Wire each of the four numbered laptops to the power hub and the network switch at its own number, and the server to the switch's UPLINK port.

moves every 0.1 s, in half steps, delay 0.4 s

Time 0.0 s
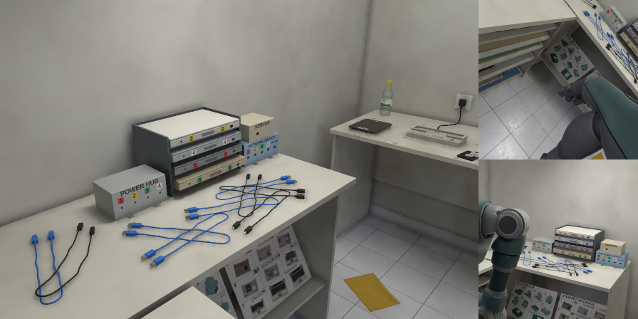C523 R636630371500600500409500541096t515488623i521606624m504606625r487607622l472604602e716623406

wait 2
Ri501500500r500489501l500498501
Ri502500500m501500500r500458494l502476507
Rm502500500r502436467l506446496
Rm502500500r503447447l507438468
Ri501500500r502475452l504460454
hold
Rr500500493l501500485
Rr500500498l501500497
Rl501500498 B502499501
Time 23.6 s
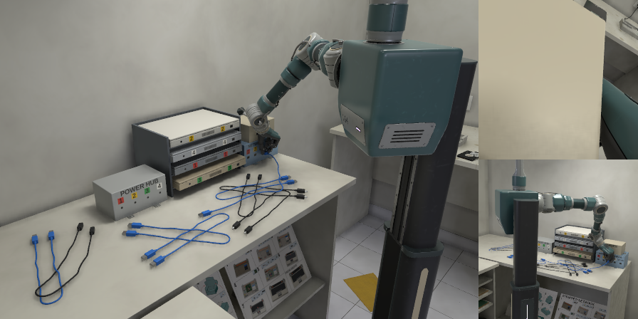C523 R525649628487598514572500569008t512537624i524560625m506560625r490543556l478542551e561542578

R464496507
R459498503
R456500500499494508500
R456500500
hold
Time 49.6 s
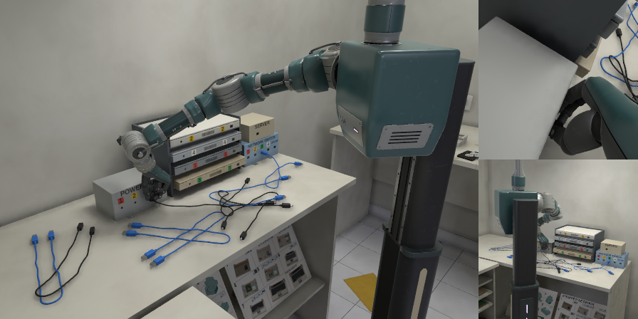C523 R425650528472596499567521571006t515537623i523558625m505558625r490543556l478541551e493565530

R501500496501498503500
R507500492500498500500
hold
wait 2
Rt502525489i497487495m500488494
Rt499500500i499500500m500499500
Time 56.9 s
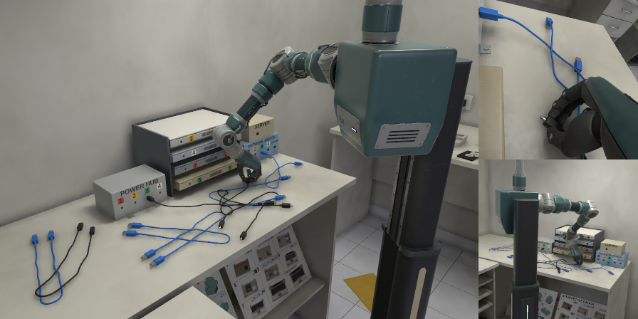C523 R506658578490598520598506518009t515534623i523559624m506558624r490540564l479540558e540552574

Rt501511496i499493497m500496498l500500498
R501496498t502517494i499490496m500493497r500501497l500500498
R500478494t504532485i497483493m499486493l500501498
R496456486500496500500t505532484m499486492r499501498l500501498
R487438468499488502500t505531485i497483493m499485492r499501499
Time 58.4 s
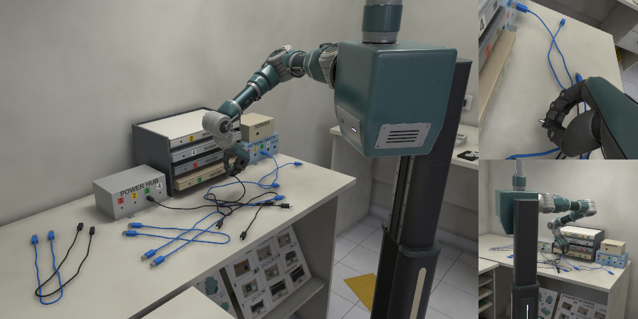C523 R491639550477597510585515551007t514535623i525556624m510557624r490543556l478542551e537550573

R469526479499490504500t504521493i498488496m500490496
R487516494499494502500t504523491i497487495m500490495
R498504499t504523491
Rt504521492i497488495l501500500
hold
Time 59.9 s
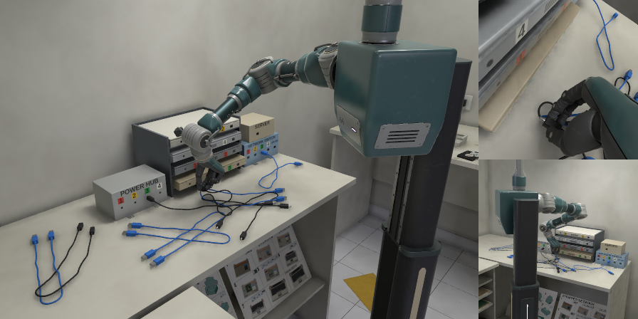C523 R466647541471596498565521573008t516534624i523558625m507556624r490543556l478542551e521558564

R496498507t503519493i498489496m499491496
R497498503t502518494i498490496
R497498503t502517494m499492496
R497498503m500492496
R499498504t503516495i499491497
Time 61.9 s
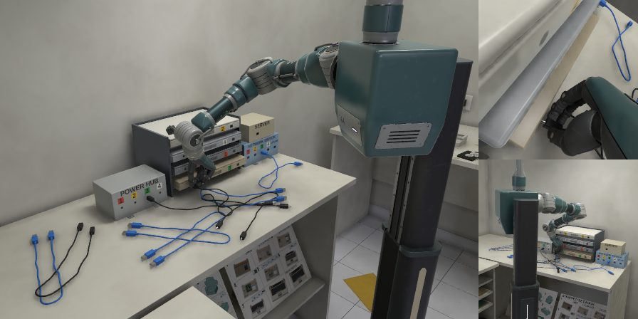C523 R460648548471596498563521575008t513534624i524556625m506557625r490543556l478542551e520558563

Rt506520493
hold
R496500501
R503500497502500501500
R510500491500500500500
R511500493
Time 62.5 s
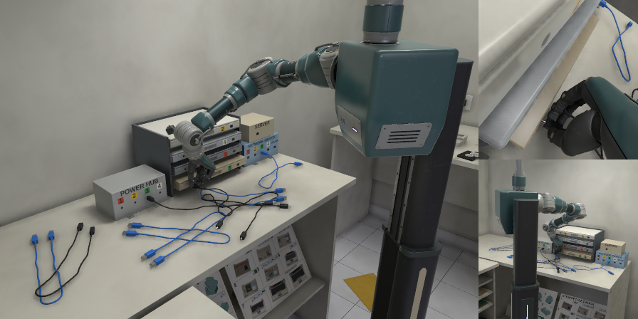C523 R459648549471596498562521575008t513534624i524556625m506557625r490543556l478542551e520558563

Rt504514495i498493497m500494497
R504498501
R499498504
R494498504t504516495i498491497m499493497
R494498506t504518494i498490497m499492497
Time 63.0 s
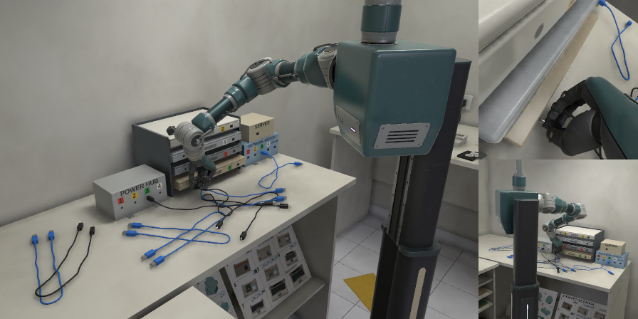C523 R460648548471596498562521575008t515534624i524557625m506557625r490543556l478542551e520558563

Rt505522492i498488496m499490496
Rt506525490i498488495m499489495
Rt506526489i498487495m499489494
Rt506525490i498488495
R497500501t507524491i498489496m500490495
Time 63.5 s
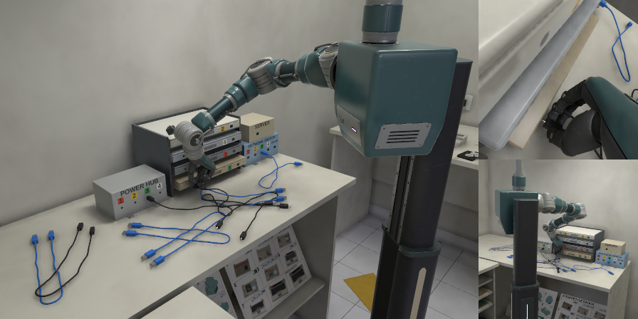C523 R460648549471596497562521575008t514534624i523557625m506557625r490543556l478542551e520558563

R498500499
Rt507522492i498490496
R496500501t506521492m500491496
R496500501502500501500t506520493i498490496
R495500503t506519493i498491496m500492496
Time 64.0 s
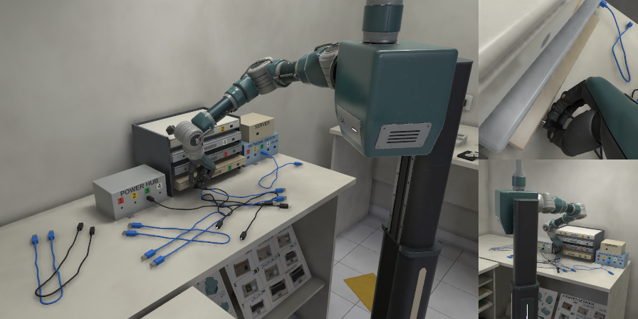C523 R460648549471596497562521575007t514534624i524556625m506556625r490543556l478542551e520558563

R494500504m499492496
R494498504501502503500t506518494i498491497
Rt506520493m499491496
Rt507523491i498489496m499490495
hold
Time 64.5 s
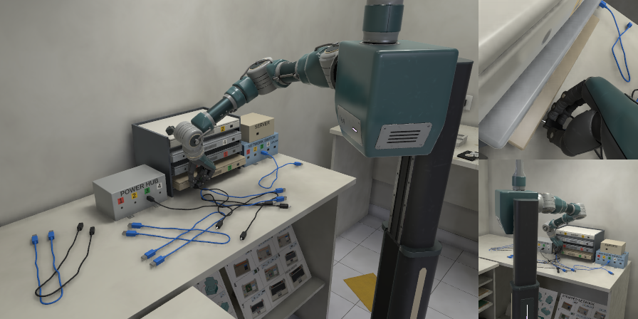C523 R460648549472596498562520576008t514534624i524556625m507557625r490543556l478542551e520559563

R495500503t507521492
R501498496
R510496491500500500500
R510496491
R506494494t504516495i498492497m500494497
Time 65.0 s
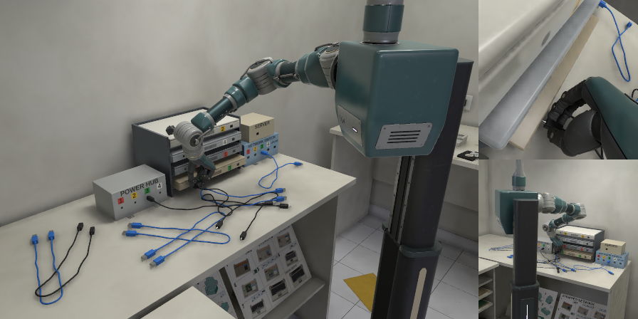C523 R460648549471596498563520575007t513534624i523556625m505557625r490543556l478542551e520559563

R500494500
R497494503
R496498505
R494498504
R497498503t504518494i499490497
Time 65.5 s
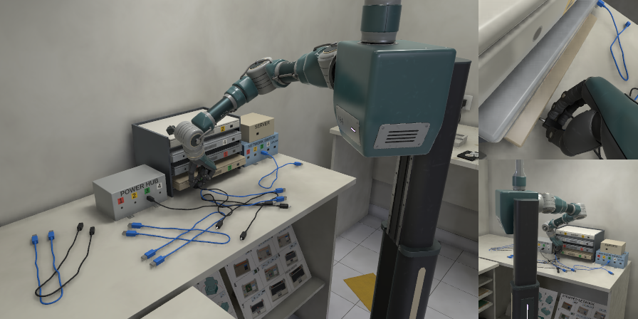C523 R460647548471596498563520575008t516534624i523557626m505556625r490543556l478542551e520558564

Rt504521493i499489496m500492497
Rt504523491i498487495m500491496
hold
Rt505522492i497488495
R497498501t506525489i497486494m499489494l500500501
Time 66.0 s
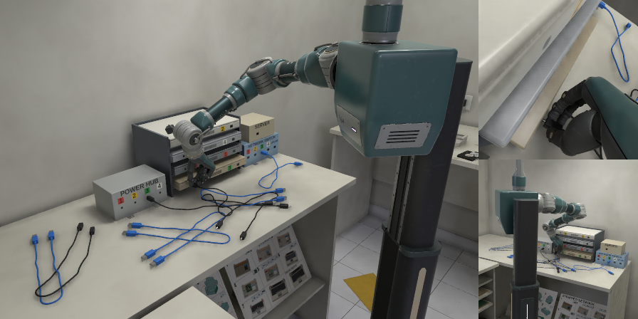C523 R459647549472596498563520575008t515534624i523557626m506556625r490543556l478542551e520558563

R495498503t508539479i496479490m499482490r500499501
R492498504501500503500t509546471i496475487m499478487
R487498508t509546470i495474486
R482496511t510546470i494473486m499477486r500500499
R480496515m499476486
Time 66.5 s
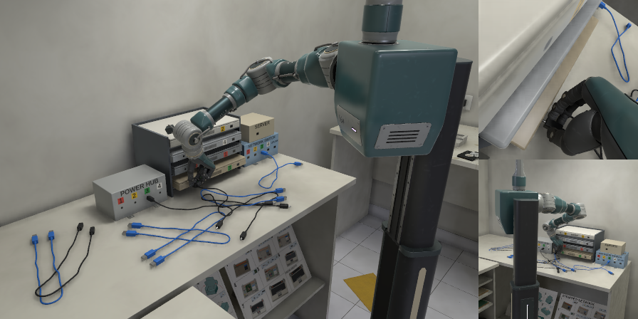C523 R459647549472596498563520575007t514535624i523557626m505556625r490543556l478542551e520558563

R482498517
R482496517
R479496518t510546471i496474486l501500499
R476498521
R473496523
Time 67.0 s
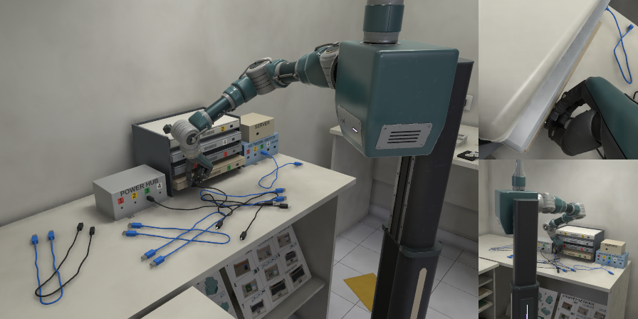C523 R457647550472596498562520575006t513536623i522556625m506557625r490543556l478542551e519559562

R471496524
R470496528
R468496527
R468496527
R466496526502500507500
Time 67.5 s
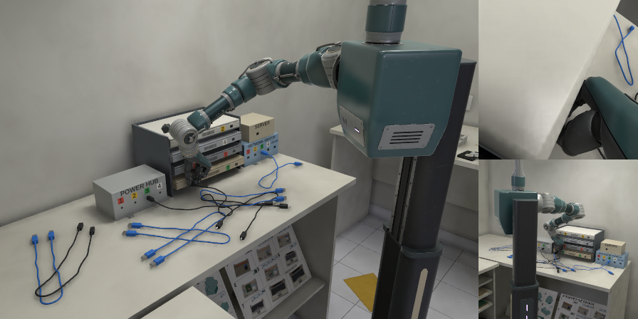C523 R456647552473596497563520575006t510536623i522556625m506557625r490543556l478542551e518559562

R463496528
R463494530
R461494529
R463494530504498508500
hold
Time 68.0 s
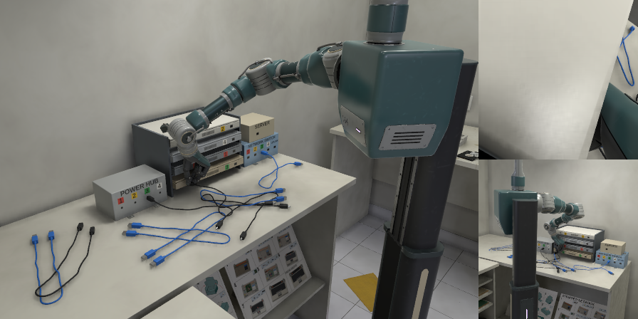C523 R455647553473596497564520575006t509536623i521555625m506557625r490543556l478542551e517559561

hold
hold
hold
hold
hold
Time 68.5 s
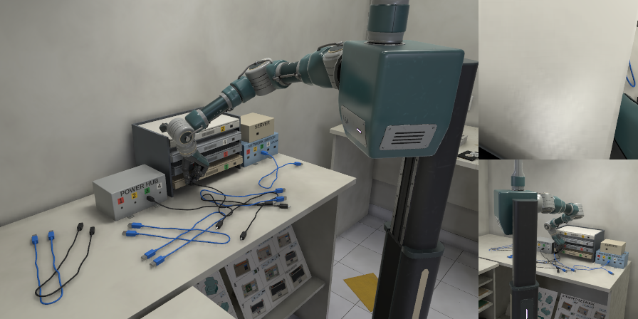C523 R454647554473596498564520575006t509536623i521556625m506557625r490543556l478542551e517559561

R493500502499496502500
R511504487498494499500e504492506
R513504485
R511500487
hold
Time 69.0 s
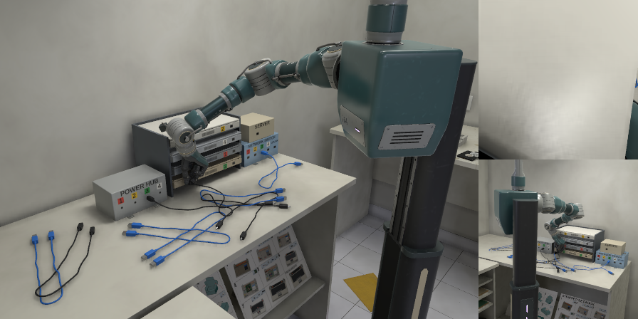C523 R453647554472596498564520575006t509536623i521556625m506557625r490543556l478542551e517559561

R506500489499498497500
R504500495t511543474i495477488m497476485r500501500
Rt510537480i496481491m498479488
Rt509534483i496483492m498481489
Rt510534483
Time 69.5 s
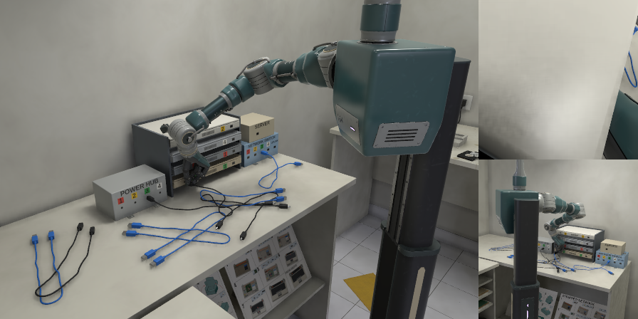C523 R455648553472596497562520576006t510536623i523555625m507558626r490543556l478542551e518558562

Rt510532484i495488494m499477487
R504496499
hold
Rt507531485
hold
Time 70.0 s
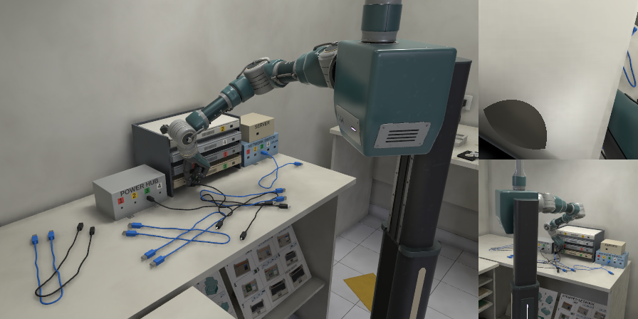C523 R455648552473596497562520576003t510538622i518553624m503559626r490543556l478542551e518558562

hold
hold
hold
Rt506531485i499487494m497476485
R507498492
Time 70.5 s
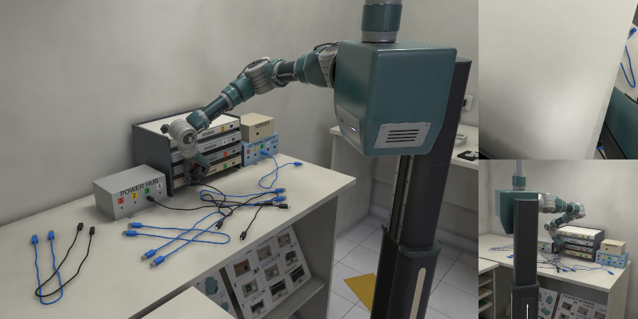C523 R455648553473596497562520576003t512538623i522552624m508560627r490543556l478542551e518558562

R516498484
R529496472501504503500
R541494459501508503500
R549490449499510502500
R551488448499512502500
R543488453501510503500
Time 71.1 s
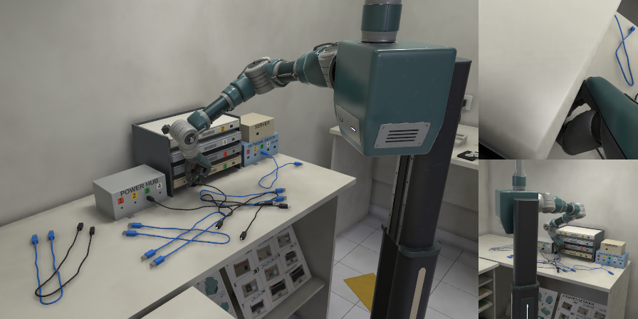C523 R457648551473596497562520576003t511538623i525552624m506560627r490543556l478542551e519558562

R530492466502506501500
R517494480t508533483m498474483
hold
R503498497
hold
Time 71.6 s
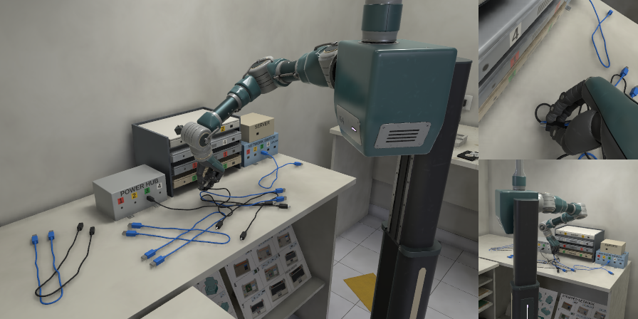C523 R469645538470595500568521570003t511538623i525552624m506560627r490543556l478542551e521558564

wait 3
R501500496
hold
hold
R501498498
hold
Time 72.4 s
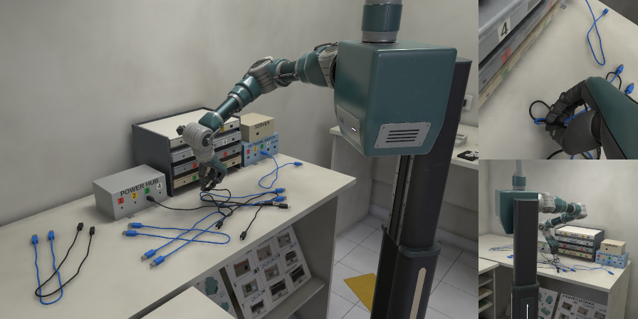C523 R470645537471596500569521570003t511538623i525552624m506559627r490543556l478542551e521558564

R499500497t507530486i495489495m498477485
R488506498503498497500t506523490i496492496m498480487
R475512498506492494500t505519493i497494497m499482489
R457520502515484488500t503516494i499495498m498484491
R447526507523478482500t504518494i499493497m496488495
R455532508520480485500t504518494i499493498
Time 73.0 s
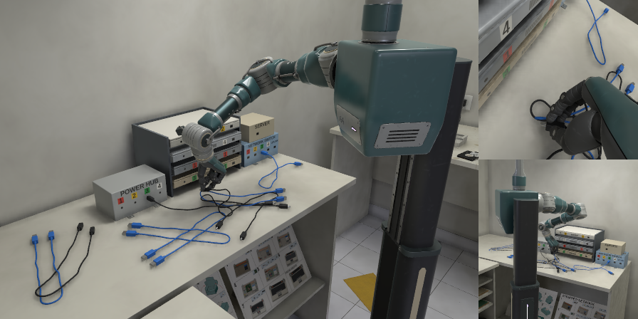C523 R469645537471596500569520570003t512538623i523553625m507559626r490543556l478542551e521558564

R473534506513488492500
R491530503
R500522500502498501500t503517494
R503514499
R503516499
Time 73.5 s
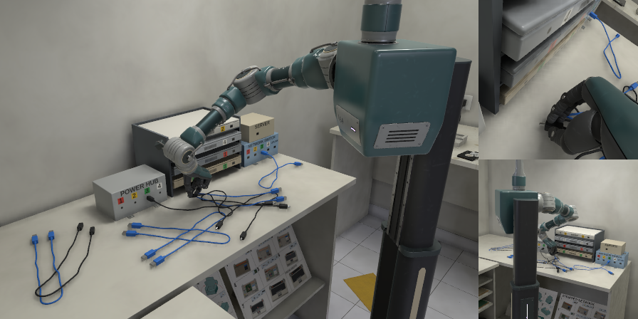C523 R458653539482598511559502581004t513536624i523552625m508559626r490543556l478542551e509564553

hold
hold
Rt502515495i499498499m498489496
hold
Rt502512496m499492497
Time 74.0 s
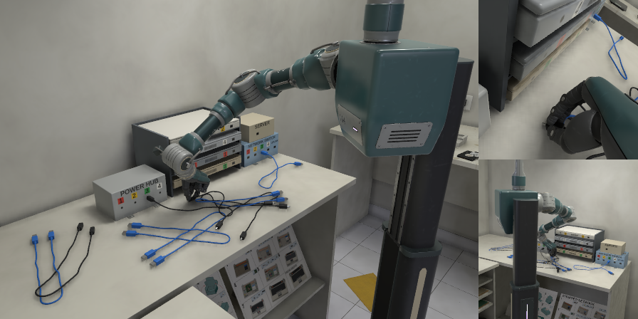C523 R457655539482598513558500582002t515537624i523549624m508558626r490543556l478542551e507566550

R504514499t501504499i500499500m500498499
Rt501500500i500501500m501501500
R504514499t501500500m501502500
Rt501500499i500504500m501503500
Rt501500499i501505501m501503500
